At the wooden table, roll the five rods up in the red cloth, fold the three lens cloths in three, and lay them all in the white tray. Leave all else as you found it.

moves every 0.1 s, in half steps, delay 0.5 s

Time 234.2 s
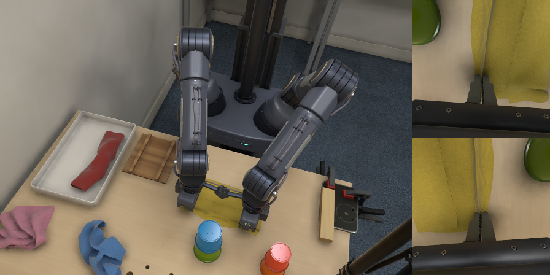C549 R507746391499600500470500405002e505645457 L549746377500600499530501595002e593645427

R502482508482500506500 L503480510484500505500
R504478511479500508500 L504480514481500507500
R504480514479500508500 L504480514479500508500
R503480517478500506500 L505480516476500507500
R504484519478500506500 L506484518478500506500
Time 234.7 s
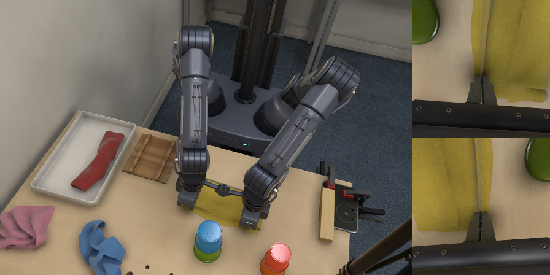C549 R507745392499600496470496405002e505643460 L550745378499600495530505595002e594643430

R505488520478500506500 L506486522478500506500
R506490522479500508500 L506490522478500506500
R507494524479500508500 L507492524478500506500
R507498524479500508500 L509496523478500506500
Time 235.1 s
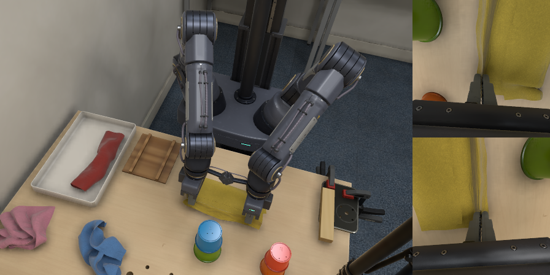C549 R508740394494598481471480406002e508636469 L551741381494598481529520594002e598637438

R507502524476500507500 L509500523478500506500
R506504522478500506500 L506504522478500506500
R505506520481500507500 L505506520481500507500
R503508517482500506500 L503508517481500507500
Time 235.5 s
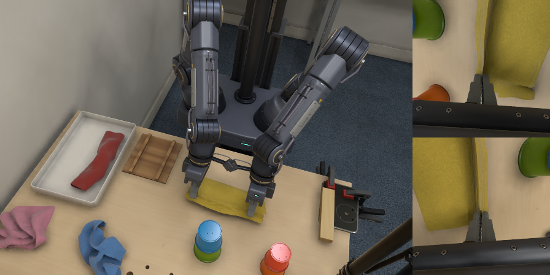C549 R510739399489594466472465411002e512632477 L552739385489593466528536589002e599632447

R504506514485500506500 L507510517486500504500e424492545
R502506511487500505500 L508508518491500501500e474498515
R502504508489500504500 L505504509490498503500e525502483
R502504508490500503500 L502502503489498504500e538504471
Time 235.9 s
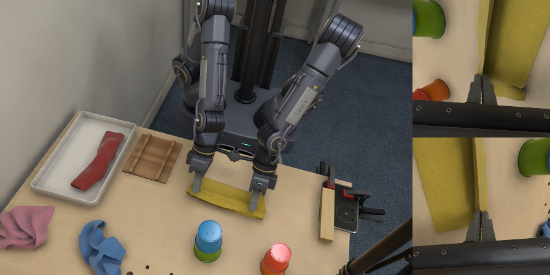C549 R511739403485587452474450417002e522631484 L553739389485586452526551582002e595628455

R501504509490500503500 L499500503487500505500
R501504509486500504500 L501502506484500505500
R501506509482500506500 L501502506482500506500
R502504508484500505500 L500502507484500505500
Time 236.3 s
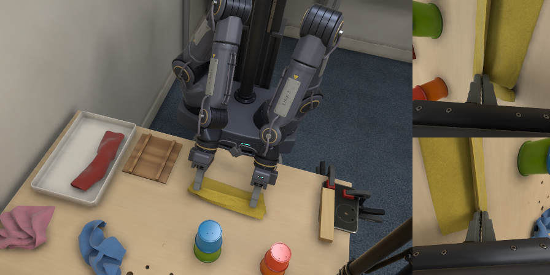C549 R512741405483581444476441423002e532633487 L554741392483582445525558578002e588627459

R501502506490500503500 L499502505489500504500
hold
R498500501498500501500
hold
